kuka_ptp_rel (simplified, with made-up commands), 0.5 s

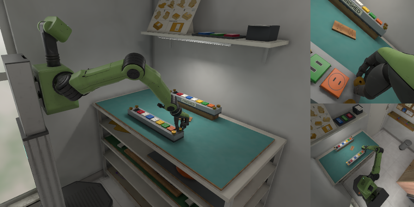R joints -52 133 89 3 127, 567 -427 893, 1 -4 -100, 99 10 0, 15, tips 17 31 125, 25 63 125, 5 59 121, -10 40 66. Torso joints 631. Base. Camera -175 -1115 1483, 57 72 -40, 78 -62 1

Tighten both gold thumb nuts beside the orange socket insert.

PTP_REL {A1 -0.20, A2 -1.72, A3 -1.26, A4 1.09, A5 18.31}
GRIP(0.1)
